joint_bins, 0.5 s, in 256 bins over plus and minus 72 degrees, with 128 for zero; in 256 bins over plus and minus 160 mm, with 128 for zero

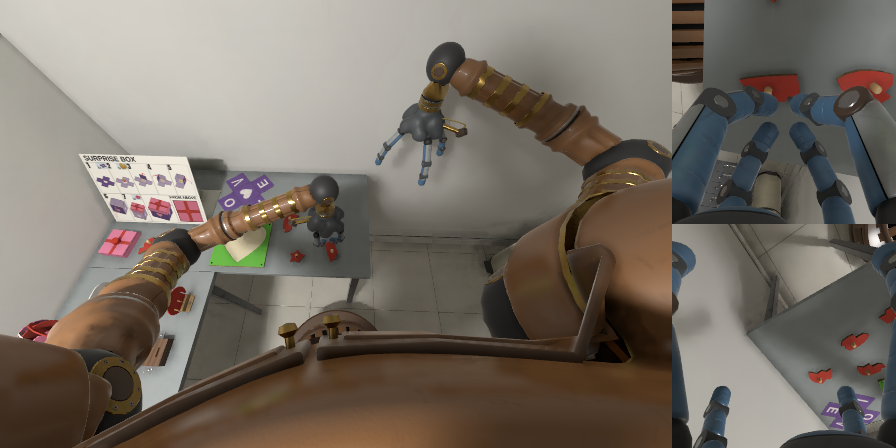R joints 67 79 -85 113 82 -99 -45, 612 -373 1128, 0 0 -100, 0 100 0, 195, tips 0 -110 179, 109 0 179, 0 109 179, -109 0 179. L joints 26 49 -95 113 50 -102 -48, 473 -54 913, -1 1 -100, 68 73 0, 24, tips 0 22 179, 22 0 179, 0 -22 179, -22 0 179. Torso joints 459. Base. Camera 101 -16 1686, 47 -9 -88, -19 -98 0

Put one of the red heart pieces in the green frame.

128 128 128 128 128 128 128 255 128 128 128 128 128 128 128 128 128 128 128 128 123 124 130 124 124 129 137 32 128 128 128 128 128 128 128 128 128 128 128 128 128 128 128 128
